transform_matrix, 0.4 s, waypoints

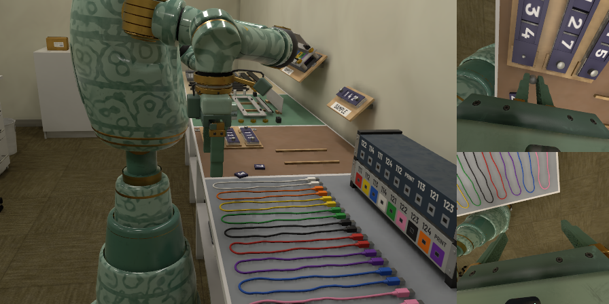R 159 -580 289, 0 0 -100, 0 -100 0, 110. L 295 254 67, 0 0 -100, 100 -1 0, 15. Base. Camera 74 -1277 557, 15 93 -34, 99 -15 3
right matrix: 1.000 -0.001 -0.003 0.159 -0.001 -1.000 0.001 -0.580 -0.003 -0.001 -1.000 0.289; gripper: 0.110
left matrix: 0.008 1.000 0.004 0.295 1.000 -0.008 0.001 0.254 0.001 0.004 -1.000 0.067; gripper: 0.015
base: 0.000 0.000 0.000

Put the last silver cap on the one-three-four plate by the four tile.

right matrix: 1.000 -0.001 -0.003 0.159 -0.001 -1.000 0.000 -0.580 -0.003 0.000 -1.000 0.289
left matrix: 0.008 1.000 0.001 0.269 1.000 -0.008 0.002 0.290 0.002 0.001 -1.000 0.060; gripper: 0.008
